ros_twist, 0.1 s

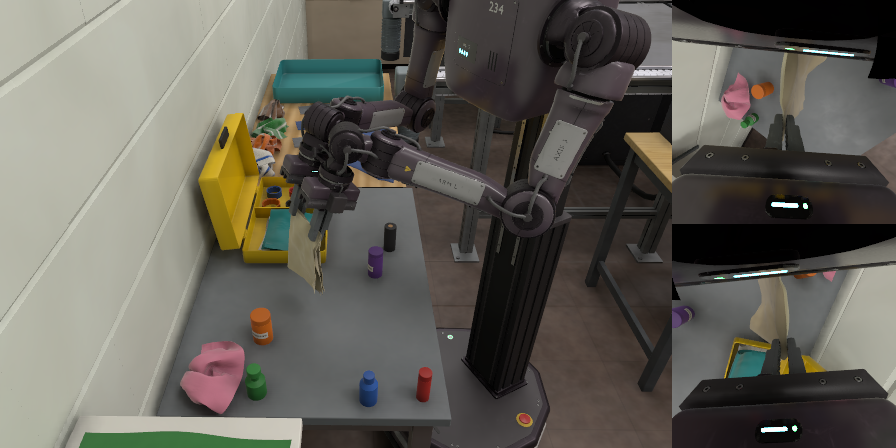R 492 -115 232, 34 -1 -94, 94 -2 34, 10. L 494 -11 233, 34 -1 -94, -94 2 -34, 4. Base. Camera 846 810 905, -35 -73 -59, -89 45 -2

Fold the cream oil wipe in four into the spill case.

right_twist: {linear: {x: -0.005, y: -0.005, z: 0.002}, angular: {x: 0.00, y: 0.00, z: 0.00}}
right_gripper: {position: 0.005}
left_twist: {linear: {x: -0.003, y: -0.004, z: 0.001}, angular: {x: 0.00, y: 0.00, z: 0.00}}
left_gripper: {position: 0.006}
cmd_vel: {linear: {x: 0.003, y: -0.001}, angular: {z: -0.58}}
